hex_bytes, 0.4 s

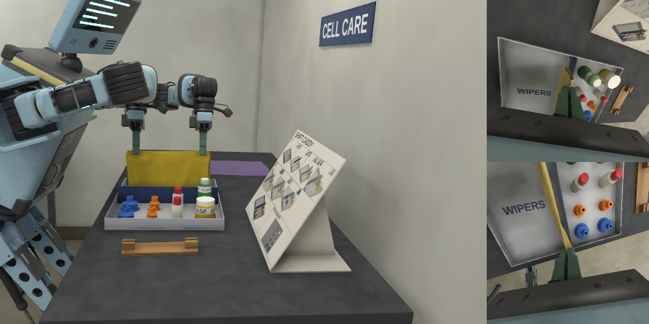R -322 294 1356, 4 97 -26, 15 -26 -95, 2. L -116 293 1392, 3 97 -25, 14 -25 -96, 2. Base. Camera 462, 1 22 97, 100 -5 0

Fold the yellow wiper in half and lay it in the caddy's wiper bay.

81382D8158007DE86AF8C7FB88A8287EA7DD853F8A800800800
